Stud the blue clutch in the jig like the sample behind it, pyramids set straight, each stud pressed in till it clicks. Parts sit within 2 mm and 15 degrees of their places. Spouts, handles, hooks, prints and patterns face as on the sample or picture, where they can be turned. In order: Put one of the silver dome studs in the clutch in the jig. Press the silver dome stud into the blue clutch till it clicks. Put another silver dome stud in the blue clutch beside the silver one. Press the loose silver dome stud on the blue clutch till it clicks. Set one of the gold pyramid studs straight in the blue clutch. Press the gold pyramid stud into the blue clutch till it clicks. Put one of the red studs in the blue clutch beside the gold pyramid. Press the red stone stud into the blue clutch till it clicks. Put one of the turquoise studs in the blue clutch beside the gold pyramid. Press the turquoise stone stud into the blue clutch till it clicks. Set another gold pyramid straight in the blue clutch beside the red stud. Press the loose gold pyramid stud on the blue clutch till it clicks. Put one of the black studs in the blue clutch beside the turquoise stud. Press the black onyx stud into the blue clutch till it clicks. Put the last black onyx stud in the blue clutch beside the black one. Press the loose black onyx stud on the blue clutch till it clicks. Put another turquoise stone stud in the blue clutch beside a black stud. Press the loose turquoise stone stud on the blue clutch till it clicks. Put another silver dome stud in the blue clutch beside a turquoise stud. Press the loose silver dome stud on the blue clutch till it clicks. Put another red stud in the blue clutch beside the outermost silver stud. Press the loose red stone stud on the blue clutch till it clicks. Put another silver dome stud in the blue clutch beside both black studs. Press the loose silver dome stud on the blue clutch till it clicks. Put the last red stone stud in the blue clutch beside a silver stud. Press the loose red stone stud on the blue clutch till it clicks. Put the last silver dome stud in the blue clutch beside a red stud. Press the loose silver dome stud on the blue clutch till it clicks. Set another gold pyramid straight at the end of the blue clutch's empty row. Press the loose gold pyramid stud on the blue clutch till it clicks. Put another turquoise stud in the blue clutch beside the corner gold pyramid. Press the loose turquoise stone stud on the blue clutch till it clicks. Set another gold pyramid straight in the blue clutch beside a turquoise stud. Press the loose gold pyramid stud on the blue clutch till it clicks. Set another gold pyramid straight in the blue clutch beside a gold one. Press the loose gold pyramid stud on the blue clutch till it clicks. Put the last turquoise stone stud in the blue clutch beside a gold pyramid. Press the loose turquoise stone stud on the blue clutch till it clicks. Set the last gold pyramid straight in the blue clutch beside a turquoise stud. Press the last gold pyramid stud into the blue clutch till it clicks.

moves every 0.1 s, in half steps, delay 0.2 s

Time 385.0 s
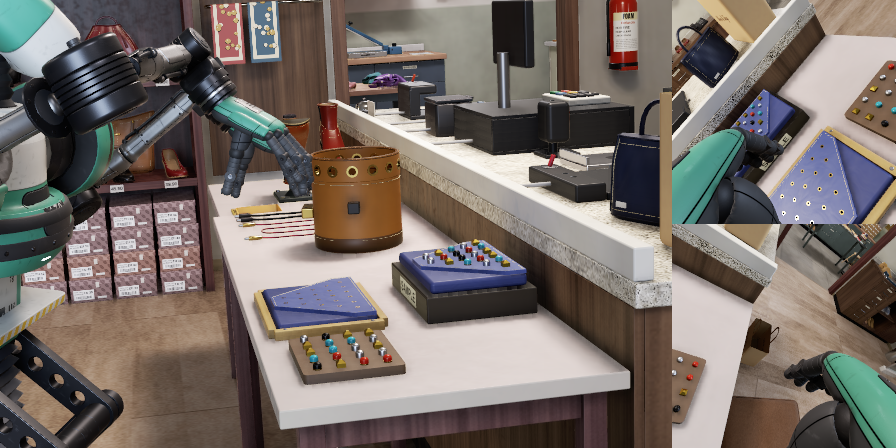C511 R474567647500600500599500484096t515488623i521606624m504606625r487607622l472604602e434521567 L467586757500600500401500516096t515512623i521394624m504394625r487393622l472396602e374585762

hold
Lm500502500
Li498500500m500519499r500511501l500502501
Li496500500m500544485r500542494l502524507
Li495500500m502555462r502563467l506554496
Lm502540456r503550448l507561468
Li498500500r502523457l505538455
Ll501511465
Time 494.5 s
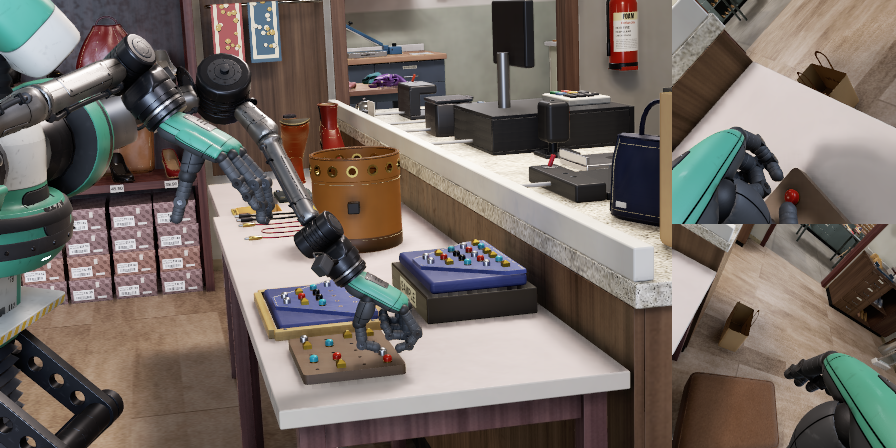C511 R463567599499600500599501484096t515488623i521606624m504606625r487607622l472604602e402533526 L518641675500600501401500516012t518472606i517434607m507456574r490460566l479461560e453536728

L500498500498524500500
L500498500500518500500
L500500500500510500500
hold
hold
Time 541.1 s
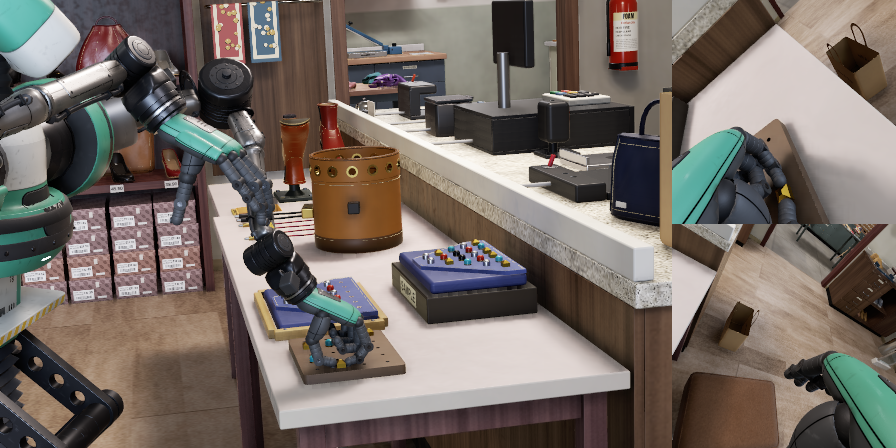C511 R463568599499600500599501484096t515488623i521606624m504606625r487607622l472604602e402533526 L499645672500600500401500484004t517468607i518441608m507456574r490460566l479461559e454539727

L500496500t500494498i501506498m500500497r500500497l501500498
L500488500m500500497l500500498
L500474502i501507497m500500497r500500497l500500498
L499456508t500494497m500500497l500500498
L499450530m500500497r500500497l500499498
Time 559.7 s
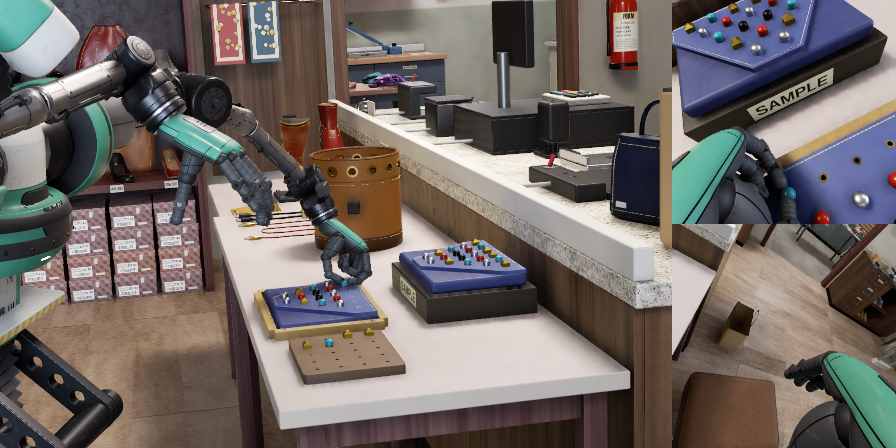C511 R462568598499600500599501484096t515488623i521606624m504606625r487607622l472604602e402533526 L502640783481592467404476488002t518467607i519443607m507456566r490458559l479460553e440543749

Lt500496498i501503499m500500499r500500499
Lt500499500i500501500m500500501r500501501l500501501
Lt500501500i500499500l500501501
Lt500502500i500498500r500500501
L500502500t500503500i500497500
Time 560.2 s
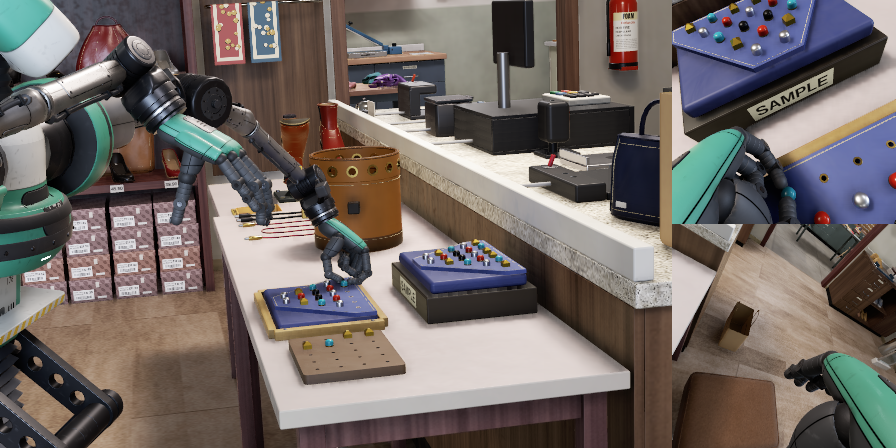C511 R462568599499600500599501484096t515488623i521606624m504606625r487607622l472604602e402533526 L502640783481592467404476488003t518467607i519443607m507455564r490457557l478458552e440543749

Lt500504500i499496500
L500498500t499505500i498491500m500501503r500500502l501500502
L500490500t499502500i498491501m500501505r500502503l501502503
L500484500505500497500m500501507r500503504l501502503
L502484498518498491500i500499501r500502504l501502503
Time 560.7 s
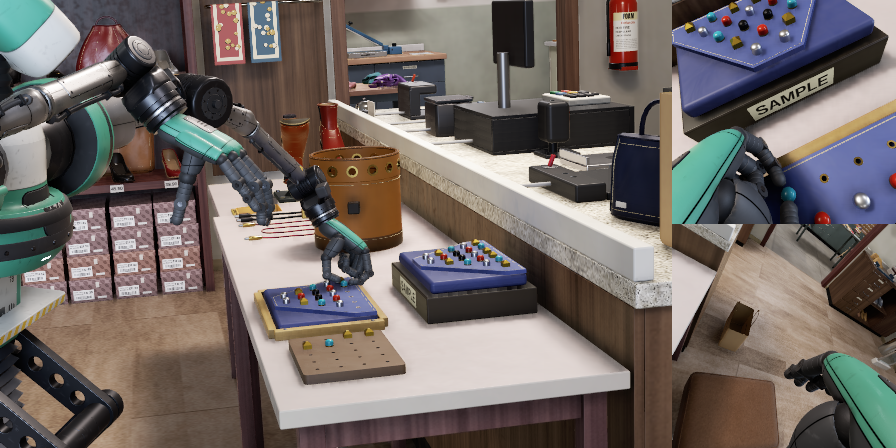C511 R463568599499600500599501484096t515488623i521606624m504606625r487607622l472604602e402533526 L502641783481592467404476488008t519471607i519440607m507455565r490458558l478459553e440543749

L503488496529498484500m500500504r500500502l500500502
L501492494533498481500i500502500r500500502l500500502
L501498496531496481500r500500502
L501500496531496483500l500500502
L505502497527498486500
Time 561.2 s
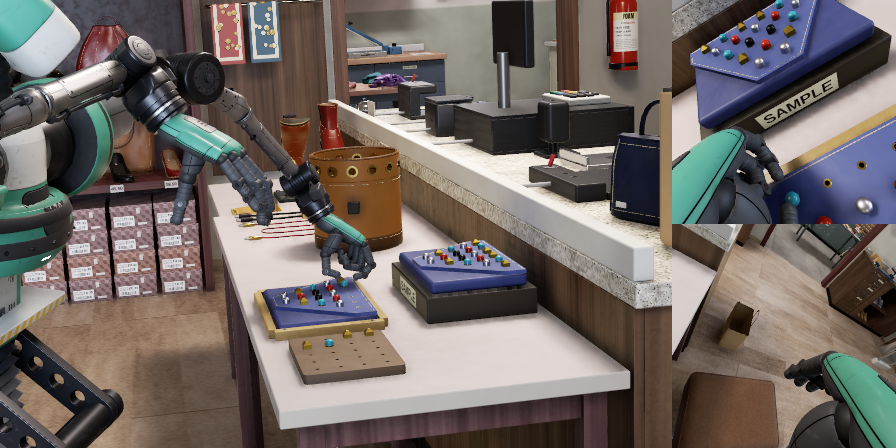C511 R463568599499600500599501484096t515488623i521606624m504606625r487607622l472604602e402533526 L503638783490598483402487483012t518472607i517434608m507457574r490460564l479461557e436531750

L512504500515500492500r500499501
L514510502
L508516503
L502526500
L498540500
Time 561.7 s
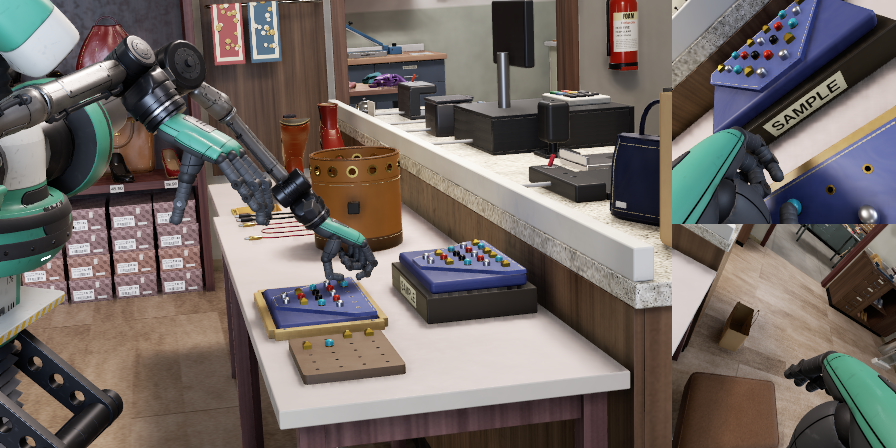C511 R462568599499600500599501484096t515488623i521606624m504606625r487607622l472604602e402533526 L505638783500600500402500480011t517472606i517434608m507457574r490460566l479461559e429530756

L498548502
L499544504t501502505
Lt501504508
hold
Lt501506510
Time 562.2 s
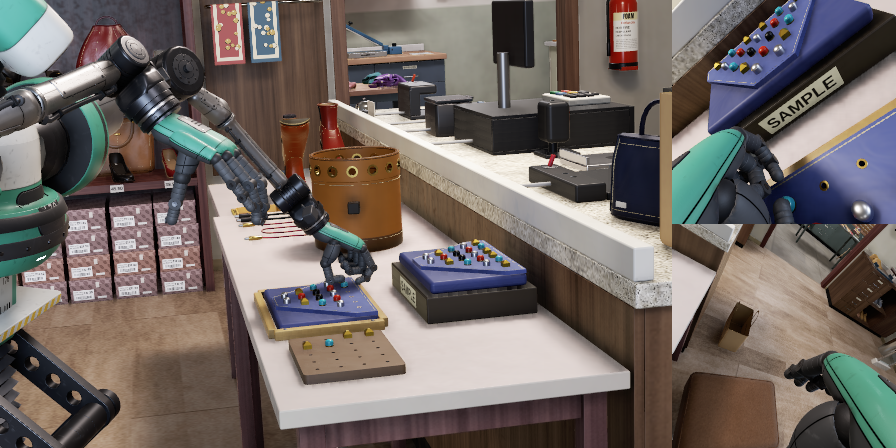C511 R461568598500600500599500484096t515488623i521606624m504606625r487607622l472604602e402533526 L504640783501600500402501480009t516469600i517434608m507457574r490460566l479461559e429533756

L503536505t502507511
L505520505t502507512
L507502505t502508512
L506492501500504502500
L501488494500508500500
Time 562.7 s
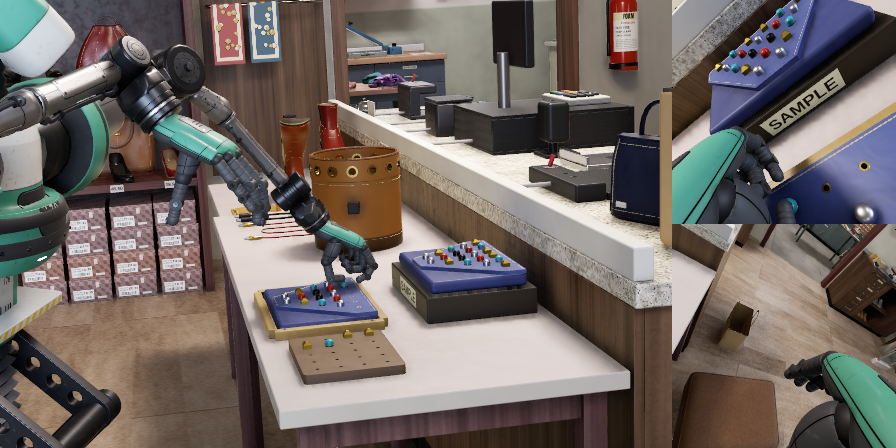C511 R462568598500600500599500484096t515488623i521606624m504606625r487607622l472604602e402533526 L505639783500600500402501480010t517471604i517434608m507457574r490460566l479461559e430532756

L497488471498514500500
L493488446498518500500
L495490416500522500500t500498498
L496494398500522500500t499495495
L496498386498520500500t499495495
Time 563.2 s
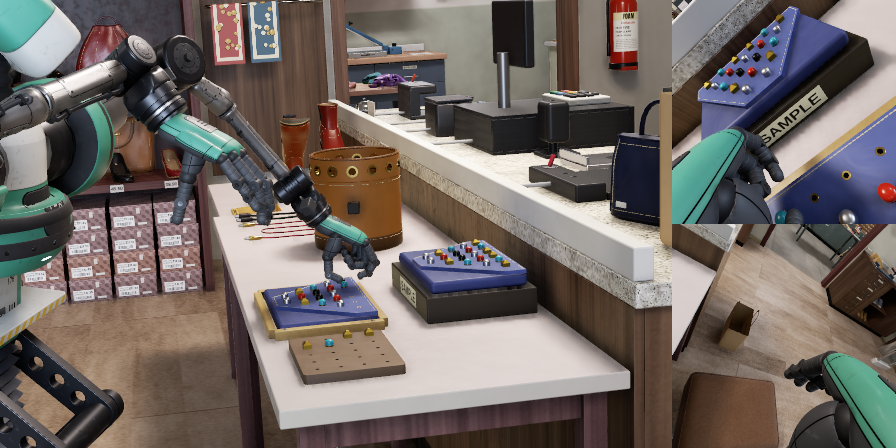C511 R463568599499600500599501484096t515488623i521606624m504606625r487607622l472604602e402533526 L505636776500600500400500491017t518477612i517434608m507457574r490460566l479461559e428527755

L495500382498520500500
L495500380498522500500
L495500380500522500500
L495500380500520500500
L495500380500520500500
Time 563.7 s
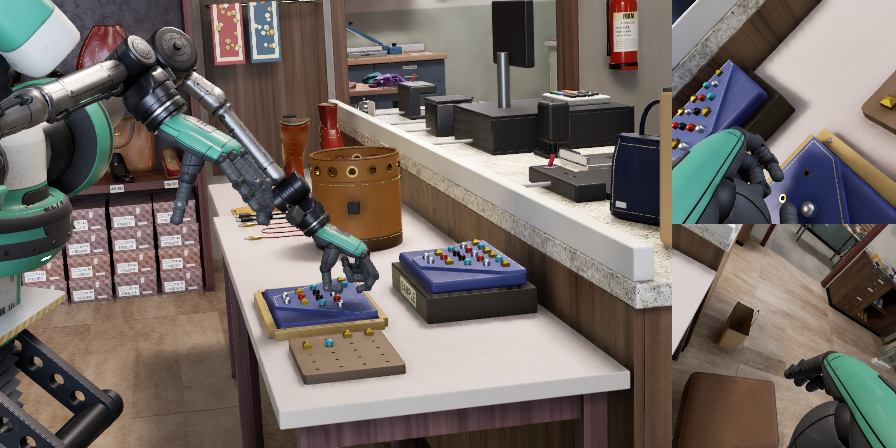C511 R463568599499600500599501484096t515488623i521606624m504606625r487607622l472604602e402533526 L504636747500600500400500510012t517472607i517434608m507457574r490460566l479461559e425524756

L494502386498522500500
L495504392498522500500
L496512412498520500500
L496522435500520500500
L498526463500516500500
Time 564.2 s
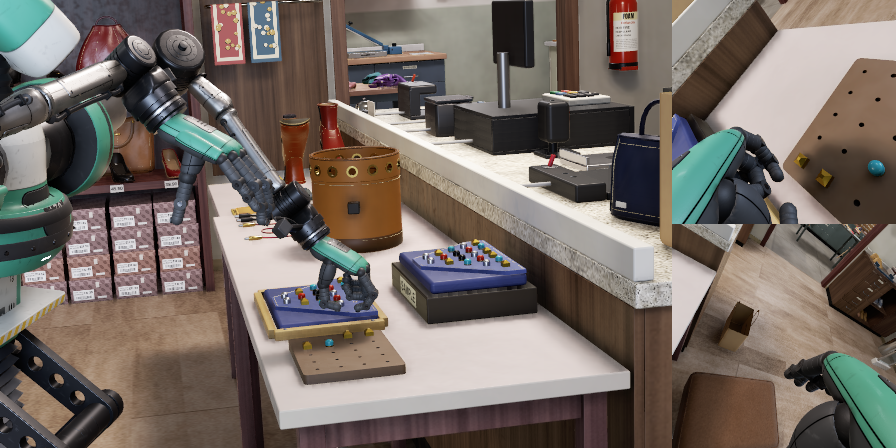C511 R463568599499600500599501484096t515488623i521606624m504606625r487607622l472604602e402533526 L503636718500600500404500528012t517472607i517434608m507457574r490460566l479461559e429526754

L500522486498510500500
L500512498
hold
L500498500500500500500
hold
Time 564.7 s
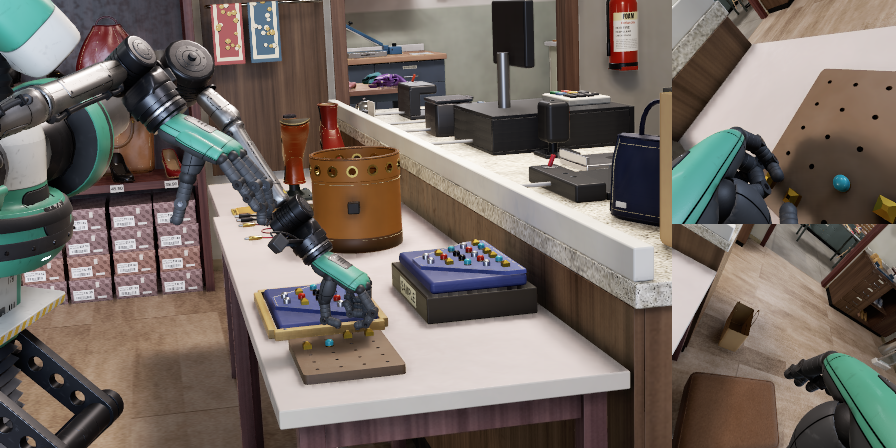C511 R463568599499600500599501484096t515488623i521606624m504606625r487607622l472604602e402533526 L503641711500600500407500537012t517472607i517434608m507457574r490460566l479461559e433531752

hold
L500512500
L500522500
L498524502
L500514500
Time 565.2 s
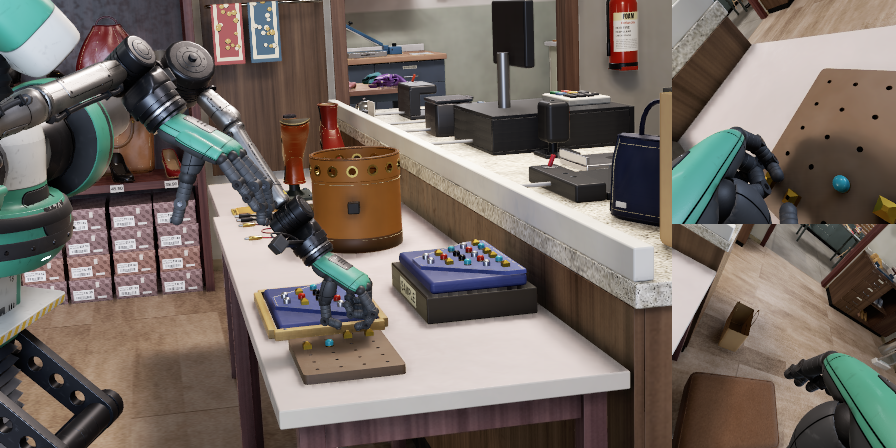C511 R463568599499600500599501484096t515488623i521606624m504606625r487607622l472604602e402533526 L503642711500600500407500537012t517472607i517434608m507457574r490460566l479461559e434531752

L500508500
L500502500
hold
hold
hold
Li500503500
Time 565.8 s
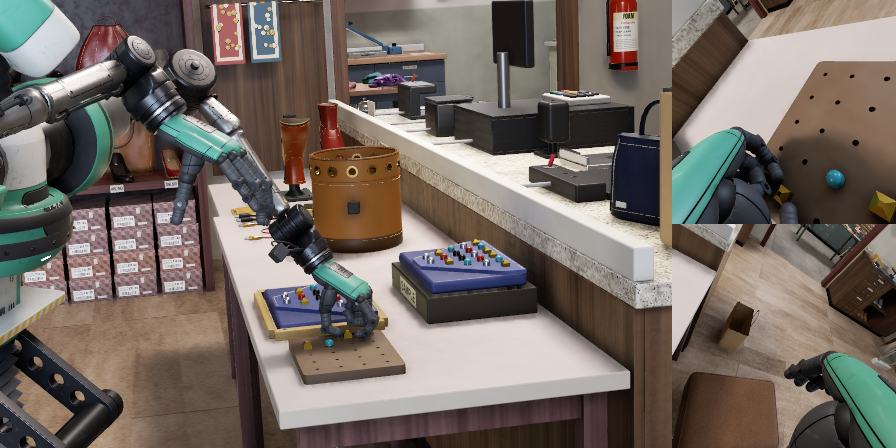C511 R463568599499600500599501484096t515488623i521606624m504606625r487607622l472604602e402533526 L503645711500600500407500537012t517472607i517434608m507457574r490460566l479461559e434535753

Lt500497499i500505500
hold
Lt500496500i500505500
Li500505500
Li500501500
Lt500500499i500501499
Lt501498498i501503498m500500497r500500498l500499498
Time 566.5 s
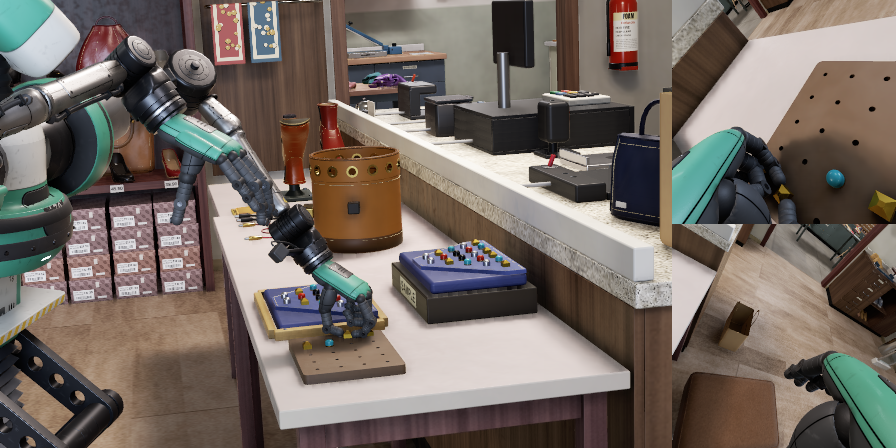C511 R463568599499600500599501484096t515488623i521606624m504606625r487607622l472604602e402533526 L503645711500600500407500537006t517469607i518440608m507457574r490460566l479461559e434535753

Lt501496497i501506497r500500497l501500497
Li501505498m500500497l501499497
L500498500t501495498i501506498m500500497r500500497l501499497
L500492500m500500497r499500497
L500482500m500500497l500500498
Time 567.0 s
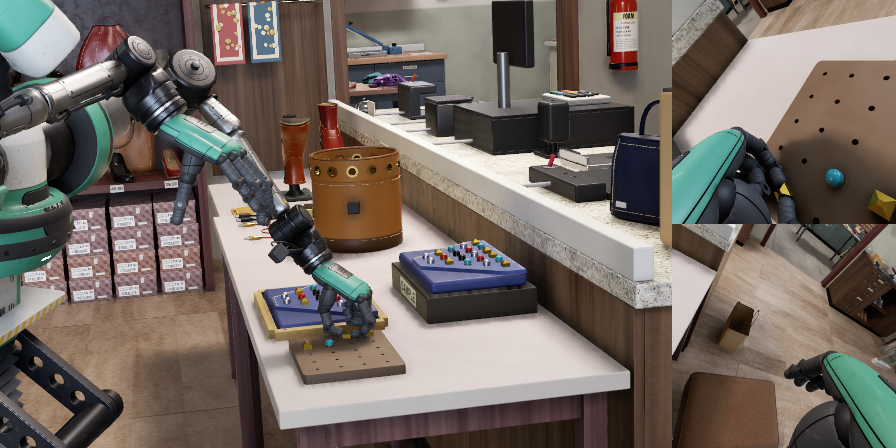C511 R463568599499600500599501484096t515488623i521606624m504606625r487607622l472604602e402533526 L503645711500600500407500537003t518467606i518442607m507457571r491460563l479461557e434535753

L501464504500496500500t500495497m500500497r500500497l500500498e498462489
L502452514500490500500
L501452545500484500500m500500497r500499497l500499498
L500462575500480500500
L500478599500478500500
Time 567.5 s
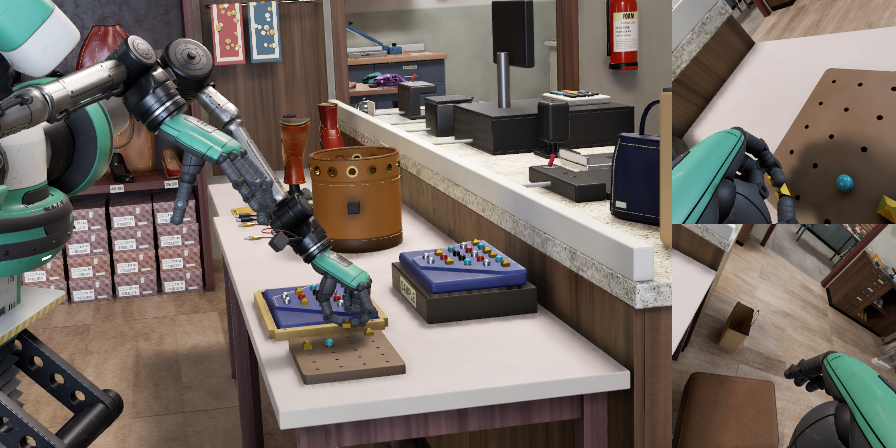C511 R463568599499600500599501484096t515488623i521606624m504606625r487607622l472604602e402533526 L503639713500600500406500534003t517467606i519442608m507456566r490460559l479460553e433528752

L500492609500478502500m500499498r500499499l500499499
L500500613502478502500
L500500613502478500500
L500500613502476500500r499499499
L500500613500476500500
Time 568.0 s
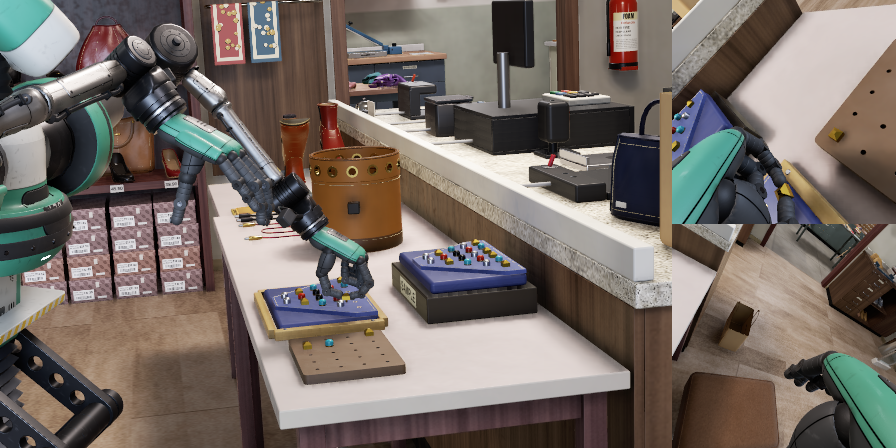C511 R463568599499600500599501484096t515488623i521606624m504606625r487607622l472604602e402533526 L503634736500600499401500516003t517467606i519442608m507456563r490458557l478458551e426522755

L500500609500478500500
L502504602502478500500
L501512583502478500500
L500518561502478500500
L498520534502484500500
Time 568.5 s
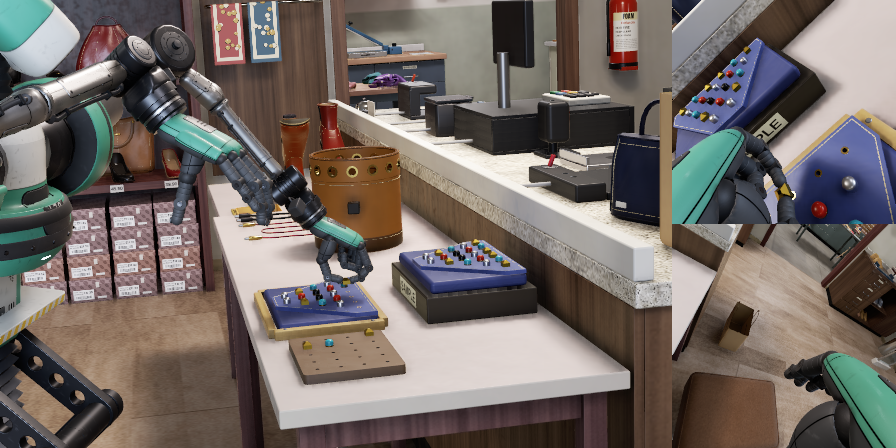C511 R463568599499600500599501484096t515488623i521606624m504606625r487607622l472604602e402533526 L503634764500600499400500496003t517467606i519442608m507455563r489458556l478458551e425523756

L500516514500490500500
L500510502
L500504500
hold
hold
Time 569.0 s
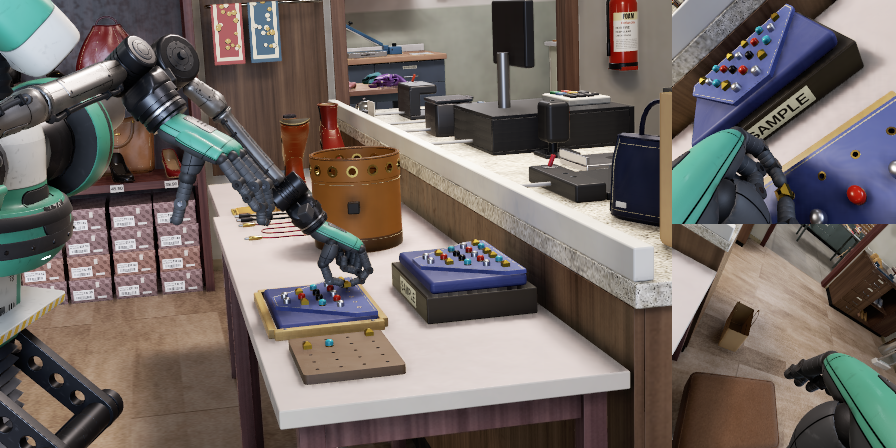C511 R463568599499600500599501484096t515488623i521606624m504606625r487607622l472604602e402533526 L503639773500600499401500484003t517467606i519442608m507455563r489458556l478458551e426527757

hold
L500500500500510500500
L502500502500520500500
L502504502
L500506500
L500510498500502500500
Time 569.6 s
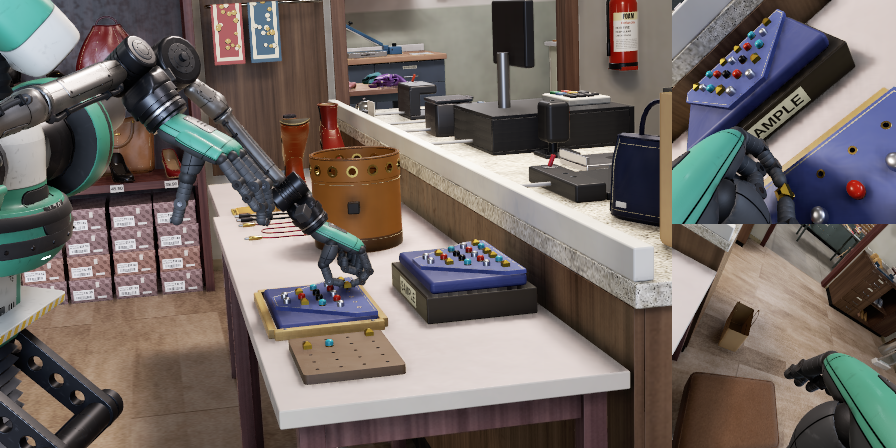C511 R463568599499600500599501484096t515488623i521606624m504606625r487607622l472604602e402533526 L503639773500600500400500492003t517467606i519442608m507455563r489458556l478458551e426528757

L500512500
hold
L500504502
hold
hold
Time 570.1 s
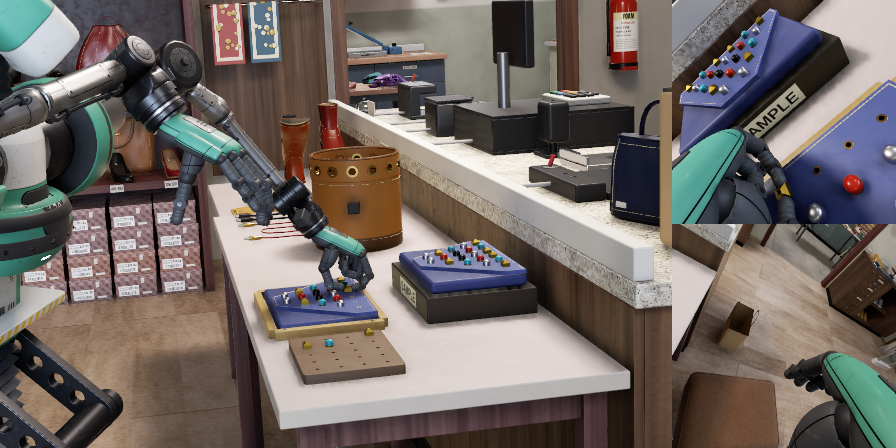C511 R462568599499600500599501484096t515488623i521606624m504606625r487607622l472604602e402533526 L503641773500600500400500494003t517467606i519442608m507455563r489458556l478458551e427530757

L500502500t501496498i501505498
L500500500t500499499i500502499
Lt500501500i500499500
Lt500502500
Lt500503500i500498500
Lt500503500i500497500
L500492500t500504500i499494500m500500502r500501501l500501501
L500484500t500502500m500501506r501503503l500500503
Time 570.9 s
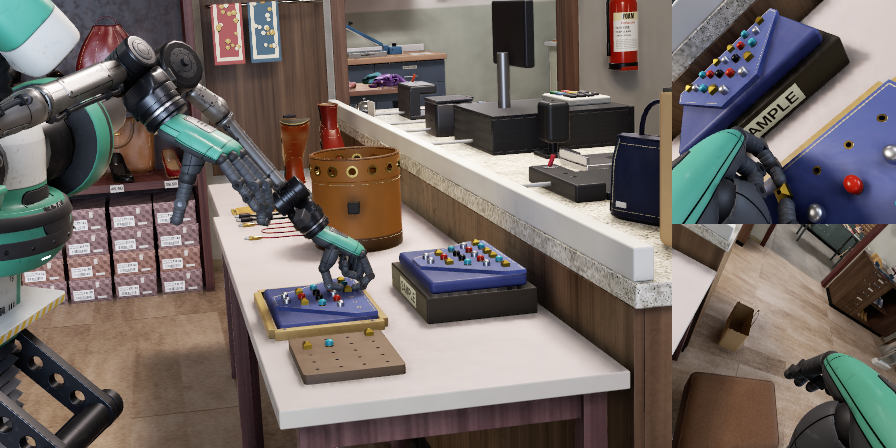C511 R463568599499600500599501484096t515488623i521606624m504606625r487607622l472604602e402533526 L504641773500600500400500494006t518468606i519440608m507455563r489458556l478458551e427530757

L508480501r500501506l501502505
L514484502m500500506r500501505l500501503
L520492503m499500506l501502504
L518504503r500500502
L510514500r500500502l501501503
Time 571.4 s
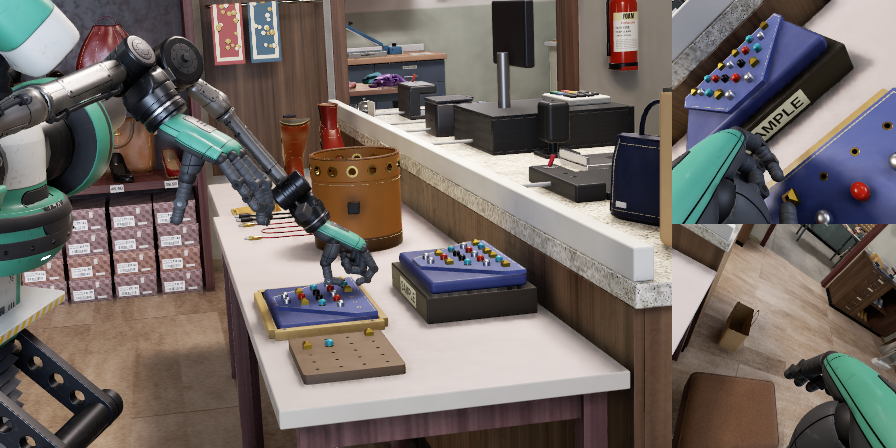C511 R462568599499600500599501484096t515488623i521606624m504606625r487607622l472604602e402533526 L504638773500600500400500494011t518472606i518434608m507456568r490460561l478460555e428528756

L502520500m500500501r500500502
L498532500t500501501r500500502
L498544502t500501502r500500502
L500542502t500502504
L502538502t501503507
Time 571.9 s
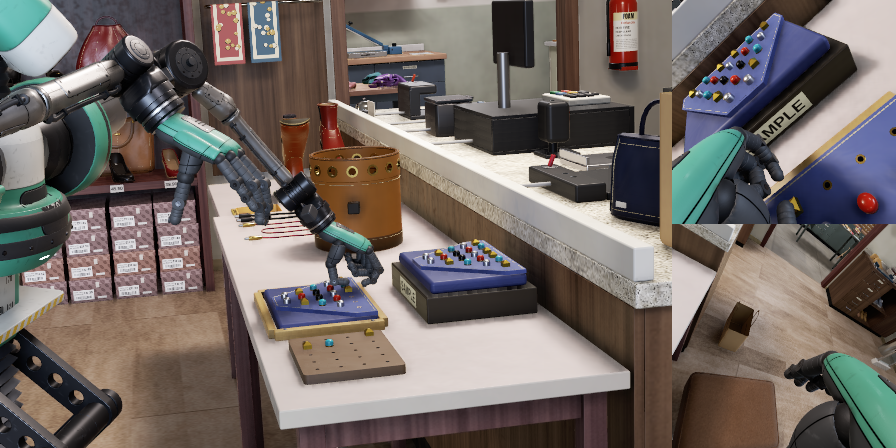C511 R462568598500600500599500484096t515488623i521606624m504606625r487607622l472604602e402533526 L507639774500600500400500494010t517470603i518434608m506457574r490460565l479461559e430530755

L504536503t501504509
Lt501505510
Lt501506511
L506526503
L508508503t501507511
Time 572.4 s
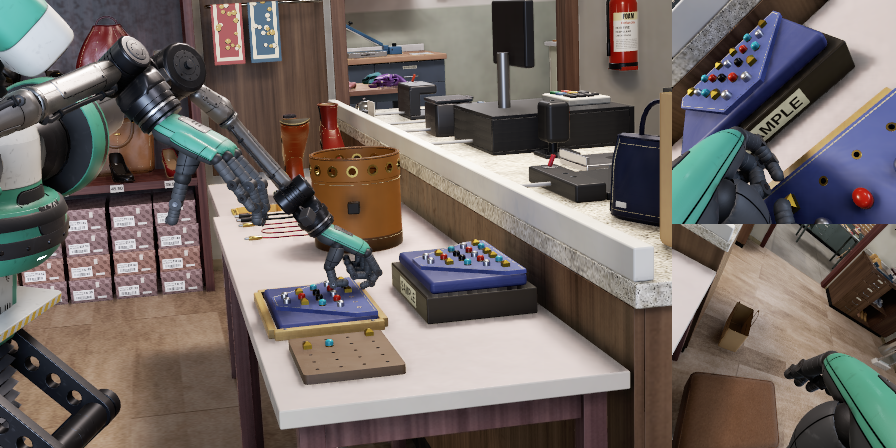C511 R461568598500600500599500484096t515488623i521606624m504606625r487607622l472604602e402533526 L506640773500600500400500494009t517469600i518434608m506457574r490460566l479461559e430531755

L506496501t501507510
L504490499500498500500
L500486486
L498486465500496498500t502503502
L500488439500496498500t502501500
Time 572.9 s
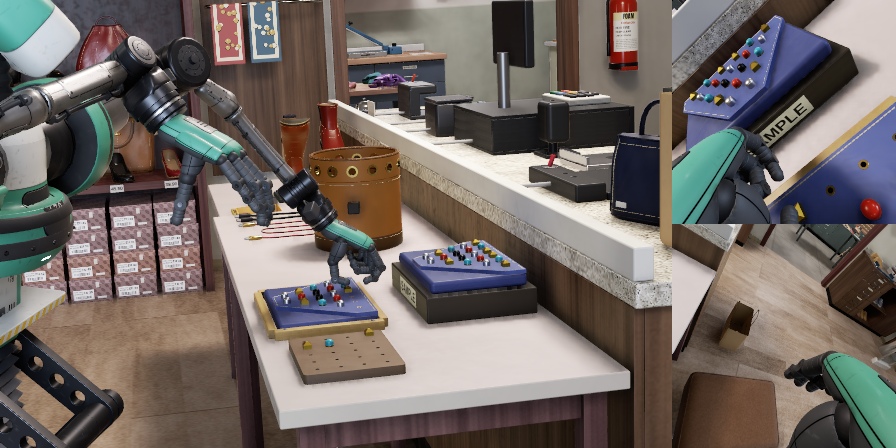C511 R463568598499600500599501484096t515488623i521606624m504606625r487607622l472604602e402533526 L508638773499600500400499494013t517474609i518434608m506457574r490460566l479461559e431528753

L505494418500496500500t500496496
L507498406500496500500t499495495
L508500400e505496495
L507500398500498500500e512498490
L509498396500498500500e518502487
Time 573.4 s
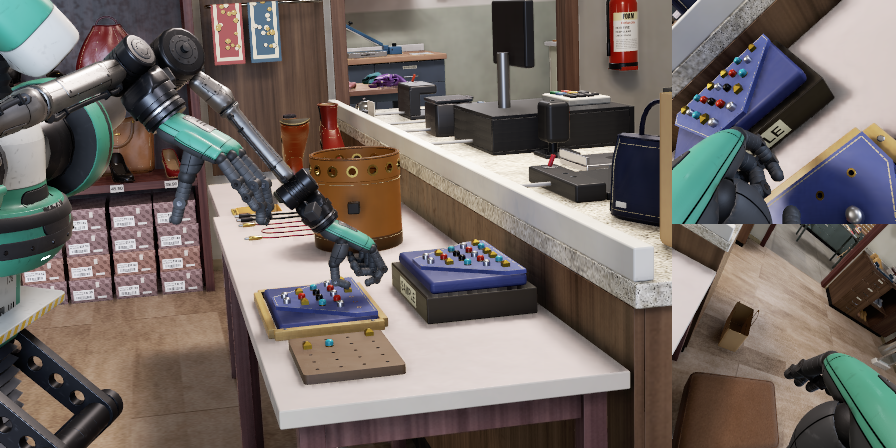C511 R462568599499600500599501484096t515488623i521606624m504606625r487607622l472604602e402533526 L508635760500600500400500490014t518475610i518434608m506457574r490460566l479461559e429524754

L507500398500496502500
L507500398500496500500
L506502400500496500500
L508504404
L507510418500498500500e538508466
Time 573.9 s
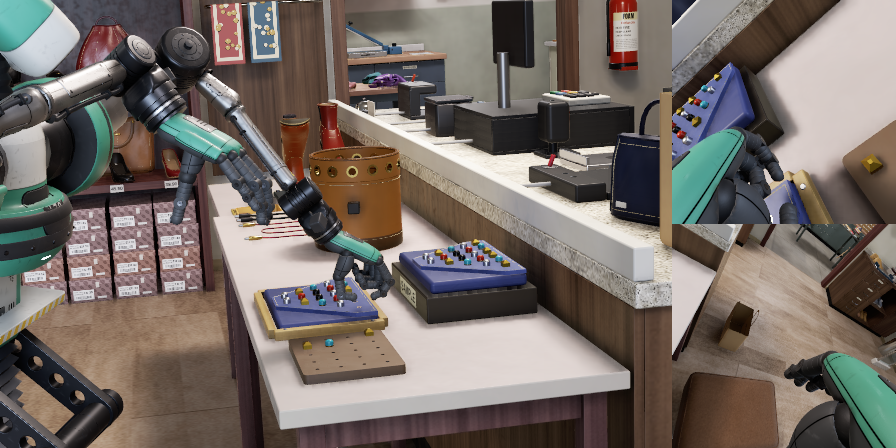C511 R463568599499600500599501484096t515488623i521606624m504606625r487607622l472604602e402533526 L510635734500600500401500487012t517472607i518434608m506457574r490460566l479461559e433525750

L504522440500496500500e533516473
L502528464e528520478
L501524484e516518490
L499514496
hold
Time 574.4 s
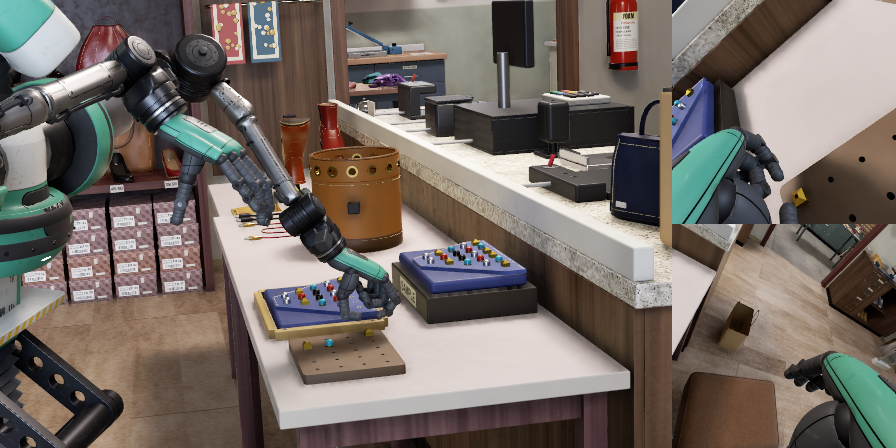C511 R463568598499600500599501484096t515488623i521606624m504606625r487607622l472604602e402533526 L512639713500600501401500484012t517472607i518434608m506457574r490460566l479461559e441528744

L500500500
L500500500
hold
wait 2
L500510502
L502520502
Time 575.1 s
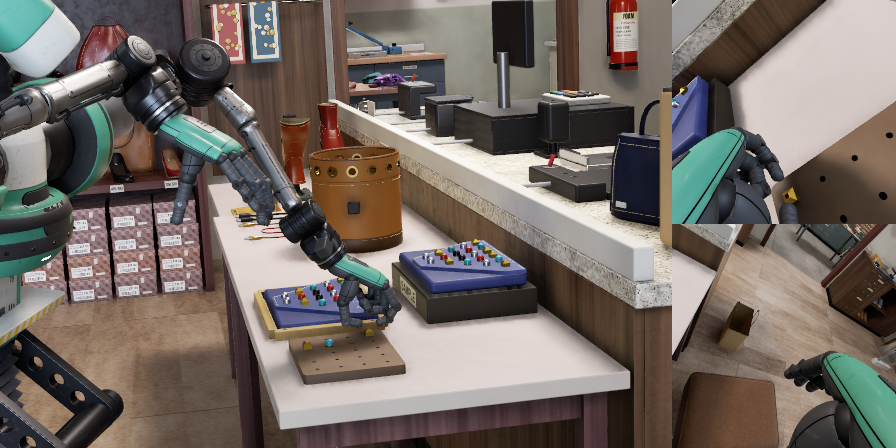C511 R463568599499600500599501484096t515488623i521606624m504606625r487607622l472604602e402533526 L512641713500600500401500484012t517472607i518434608m506457574r490460566l479461559e442530743

L500522502
L500516500
hold
L500502500
Lt500501499i500501500
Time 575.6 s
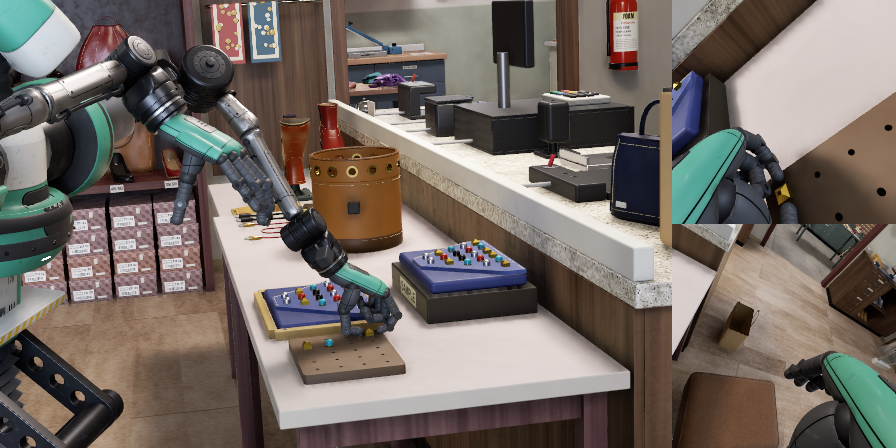C511 R463568599499600500599501484096t515488623i521606624m504606625r487607622l472604602e402533526 L512645713500600500401500484012t517472607i518434608m506457574r490460566l479461559e443533743

Lt500496498i500505498m500500499r500499498l500499499
Lt500492497i501509497m500500497r500500497l501500497
Lt500500501i500499501m500500501r500500501l500500501
Lt500501501i500500502r500500502
Lt500504501i500503502
Li500504501
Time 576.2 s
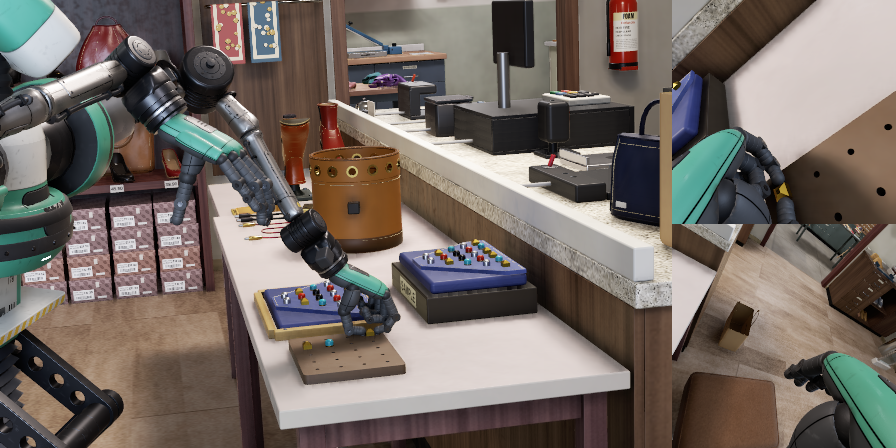C511 R463568599499600500599501484096t515488623i521606624m504606625r487607622l472604602e402533526 L512645713500600500401500484006t517469606i518438606m506457573r490460565l479461559e443533743

Li500505500
Li500505500
hold
Li500505500
Lt500498500i500501499r500500499l500500499
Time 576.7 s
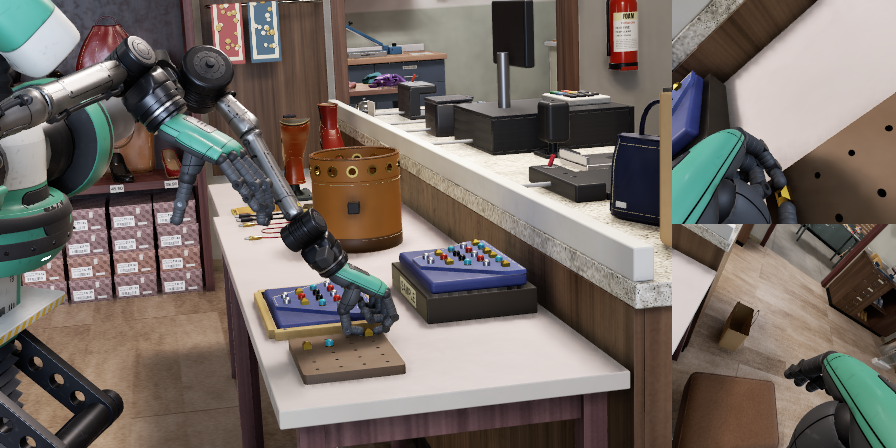C511 R463568599499600500599501484096t515488623i521606624m504606625r487607622l472604602e402533526 L512645713500600500401500484006t517471606i518443608m506457574r490460566l479461560e443533743

Lt501496499i501503498m500500498r500500497l500500498
Lt501494498i501505497m500500497l501500497
L498500500m500500497r500500497l501499497
L500494500t500495498i501507497m500500497r500500497
L500484502m500500497r500500497l501499498
L499466506m500500497r500500497l500500498
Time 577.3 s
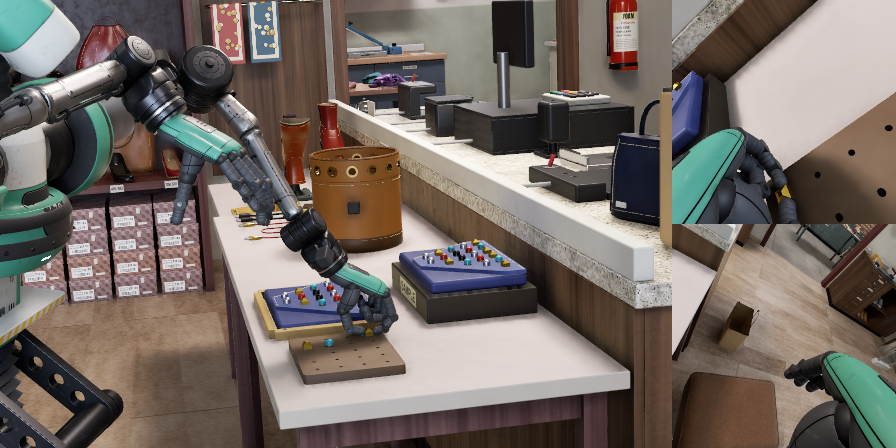C511 R463568599499600500599501484096t515488623i521606624m504606625r487607622l472604602e402533526 L512645713500600500401500484003t518468606i519443608m506457572r490460564l479461557e443533743

L497452516m500500497r500500497l500500498
L495450546
L490462575m500500497r500499497l500499498e454466531
L486480599e451480537
L484492609t499497497m500500497l500499498e456490533
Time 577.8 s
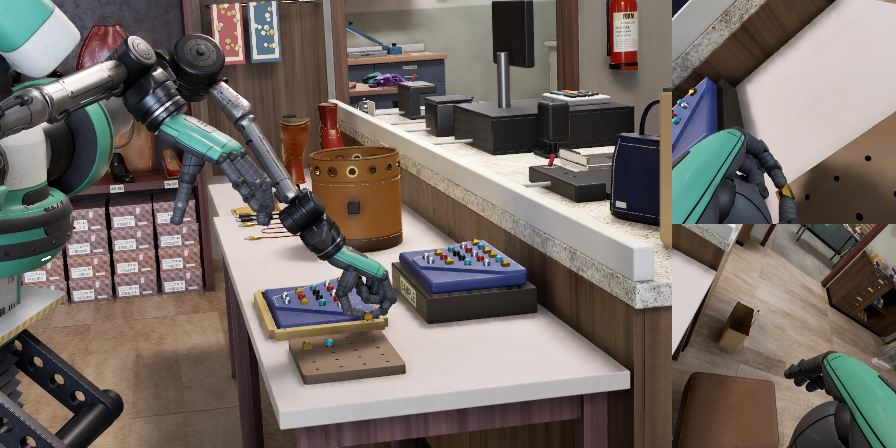C511 R463568599499600500599501484096t515488623i521606624m504606625r487607622l472604602e402533526 L512637717500600500401500484003t518467607i518443609m506457567r490460559l479460554e439527746

L484500613e461496530
L484500613m500499498r500499499l500499499e466490521
L486500609
L487502603
L488508585500500500500m500499500r499499499
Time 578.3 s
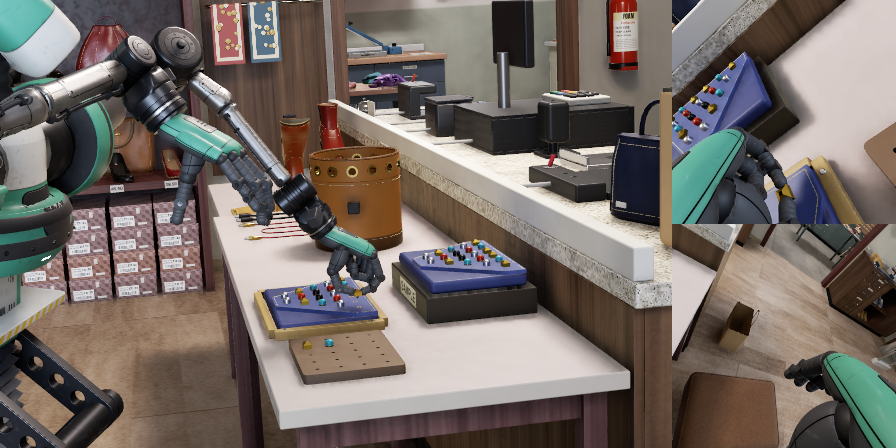C511 R463568599499600500599501484096t515488623i521606624m504606625r487607622l472604602e402533526 L508634744500600500401500484003t518467607i518443609m506456563r490459557l478459551e428524754

L490516563
L494520536
L497518516
hold
L500502500
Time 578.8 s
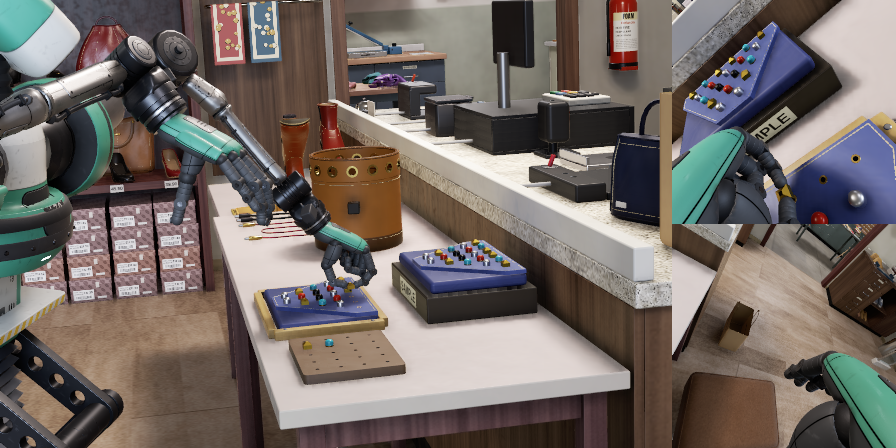C511 R463568599499600500599501484096t515488623i521606624m504606625r487607622l472604602e402533526 L505637763500600500401500484003t518467607i518443609m506455563r490457556l478458551e425526757

hold
hold
L500502498
L500506498
L500512498
L500514500
